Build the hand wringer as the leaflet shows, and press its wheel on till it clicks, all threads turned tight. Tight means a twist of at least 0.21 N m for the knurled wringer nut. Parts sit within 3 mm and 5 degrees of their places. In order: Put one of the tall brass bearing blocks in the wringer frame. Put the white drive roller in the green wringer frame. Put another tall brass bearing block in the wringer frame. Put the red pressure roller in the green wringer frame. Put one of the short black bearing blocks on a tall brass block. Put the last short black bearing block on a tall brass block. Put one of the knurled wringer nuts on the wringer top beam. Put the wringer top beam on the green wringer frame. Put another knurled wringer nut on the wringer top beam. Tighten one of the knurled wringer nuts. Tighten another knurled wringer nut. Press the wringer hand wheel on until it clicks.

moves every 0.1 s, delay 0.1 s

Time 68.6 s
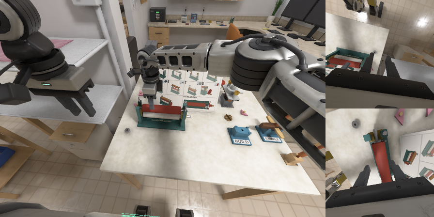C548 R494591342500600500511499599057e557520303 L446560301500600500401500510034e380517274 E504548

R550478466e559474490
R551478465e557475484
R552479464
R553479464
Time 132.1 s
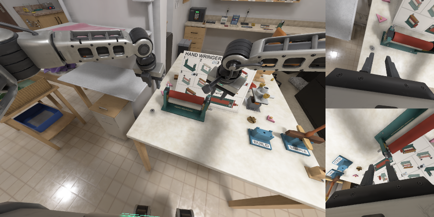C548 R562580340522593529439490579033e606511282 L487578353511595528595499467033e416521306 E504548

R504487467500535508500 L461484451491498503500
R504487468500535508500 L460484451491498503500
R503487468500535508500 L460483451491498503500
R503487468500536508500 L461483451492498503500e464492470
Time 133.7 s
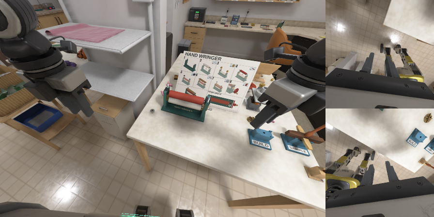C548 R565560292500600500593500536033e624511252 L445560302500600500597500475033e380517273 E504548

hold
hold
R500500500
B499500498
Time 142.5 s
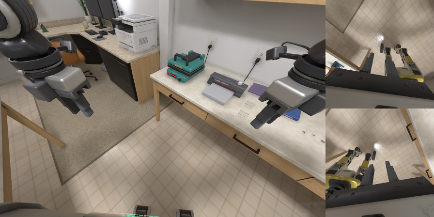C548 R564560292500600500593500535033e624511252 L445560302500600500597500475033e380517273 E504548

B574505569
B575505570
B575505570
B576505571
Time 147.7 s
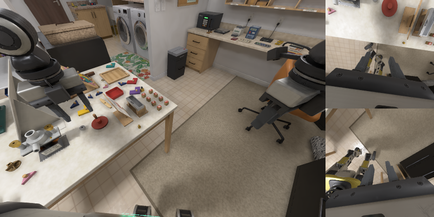C548 R565560292500600500594500535033e624511252 L434569308501600499569500572053e376523266 E504548

L487511507500462501500
L487511507500462501500
L487512507500462500500
L487511507500462500500
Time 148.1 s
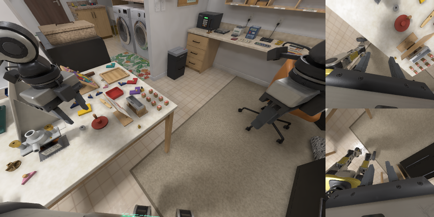C548 R565560292500600500594500535033e624511252 L429574311501600499519501598053e375524263 E504548

L487511507500462500500
L487511508500462500500
L486511507500462500500
L486511507500462500500
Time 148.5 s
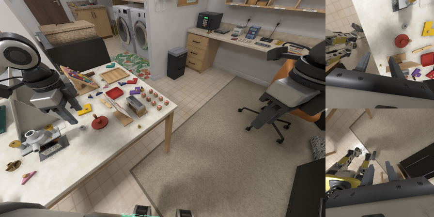C548 R565560292500600500594500535033e624511252 L423579314501600500462501593053e374526261 E504548

L487511507500462500500
L487511508500462500500
L487511507500462500500
L487511507499463500500
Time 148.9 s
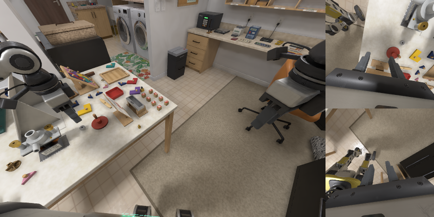C548 R565560292500600500594500535033e624511252 L417584317501600500418501557053e373527259 E504548

L487511507500462500500
Re500500500 L487512507500462501500e500498500
L487511507500462501500
L487510508500462500500
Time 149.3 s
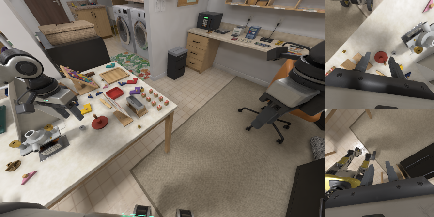C548 R565560292500600500594500535033e625511252 L411589320501600500400501504053e373527259 E504548

L487512507500462500500
L486512507500462500500
L487511507500462500500
L487511507500462500500
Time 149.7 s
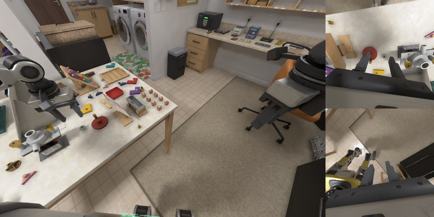C548 R565560292500600500594500535033e625511252 L405594324501600500414501449053e373528259 E504548

L487511508500462500500
L487511508500462500500
L487511507500462500500
L487511507500462500500
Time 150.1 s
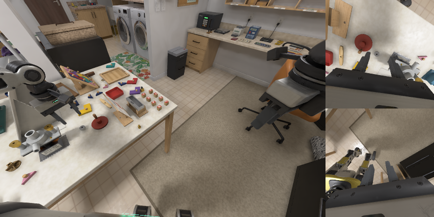C548 R565560292500600500594500535033e624511252 L400599327501600500455501411053e374529261 E504548

L487511507500462501500e501499505
L487511507500462501500e501499506
L486511507500463500500e501500505
L487512507500462500500e502502505
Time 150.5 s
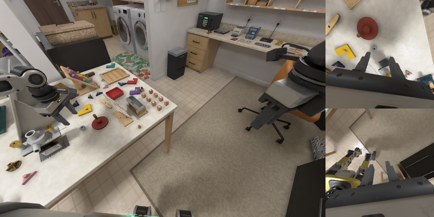C548 R565560292500600500594500535033e624511252 L394604330500600500511500401053e375529263 E504548

L487511507500462500500e502501506
L488513506500464500500
L491518505500474500500
L494522503500485501500
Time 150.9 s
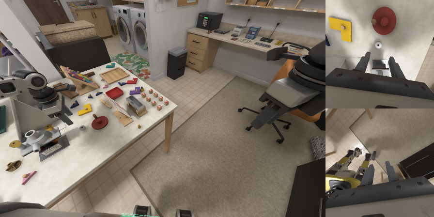C548 R565560292500600500594500535033e624511252 L389610333500600500557499418053e376531266 E504548

L497519501
L499513500
L500506500
hold
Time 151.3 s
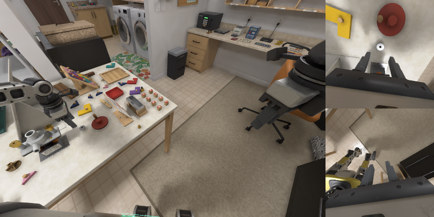C548 R565560292500600500594500535033e625511252 L388616333500600500561500421053e377532268 E504548

hold
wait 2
L502508502500499499492
L505517503
L505525504500500500500
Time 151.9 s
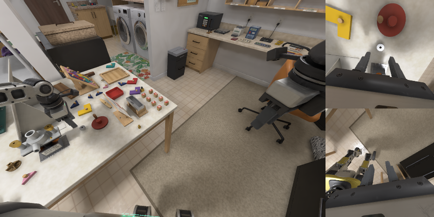C548 R565560292500600500594500535033e624511252 L389618334500600500562500421045e378533270 E504548

L504528504
L503527502
L501522500
L500516500
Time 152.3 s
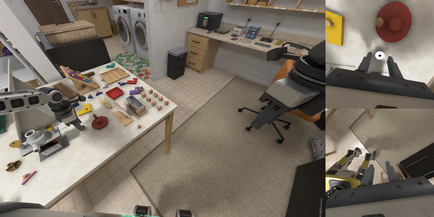C548 R565560292500600500594500535033e624511252 L391630335500600500562500421045e380537274 E504548

L500510500
L500505500
hold
hold
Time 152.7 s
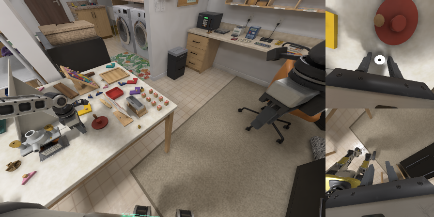C548 R565560292500600500594500535033e625511252 L391634335500600500562500421045e381539275 E504548

L500500500500500500460
L500500500500500500460
L500500500500500500473
hold
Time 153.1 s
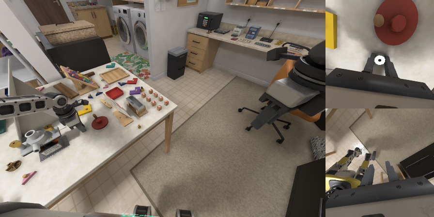C548 R565560292500600500594500535033e624511252 L391634335500600500562500421027e381539275 E504548

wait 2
L500493500
L500484500e496491495
L501473499e494486492
L505464497500501500500
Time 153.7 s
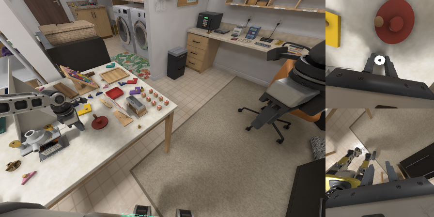C548 R565560292500600500594500535033e625511252 L391627334500600500562500421027e379535273 E504548

L515459491500506500500
L526458484500510500500
L533458480500513500500
L536459478499514500500
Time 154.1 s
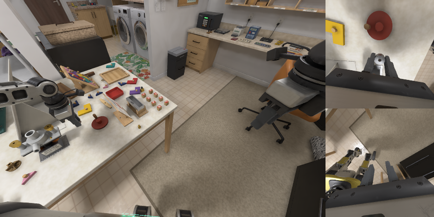C548 R565560292500600500594500535033e625511252 L401609329500600501551501414027e375530265 E504548

L537460478499514500500
L537461477499514499500
L537460477499515499500
L537460477499515500500
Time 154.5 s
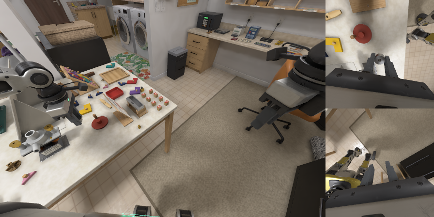C548 R565560292500600500594500535033e625511252 L416592319500600501531500405027e374528260 E504548

L538460478499514500500
L538460478499514499500
L538460478499515499500e506485514
L537461478500515500500
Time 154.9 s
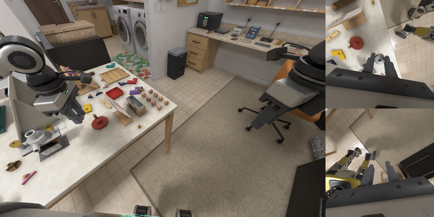C548 R565560292500600500594500535033e625511252 L432574309500600500510500401027e375524264 E504548

L534464479500513500500
L530470482499511500500
L521479488499508499500
L513487493499505499500
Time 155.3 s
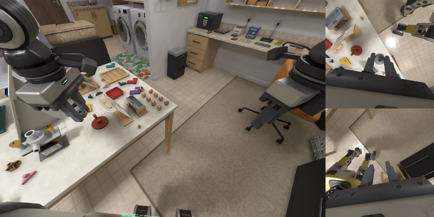C548 R565560292500600500594500535033e624511252 L444561301500600501493501400027e379517271 E504548

L506494496
hold
hold
hold
B501500498
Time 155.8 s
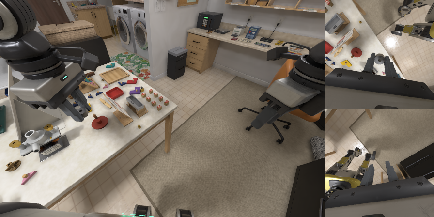C548 R565560292500600500594500535033e624511252 L446559300500600500492500400027e380516272 E504548

B504500492
B508500483
B513500473
L501500501 B517499464
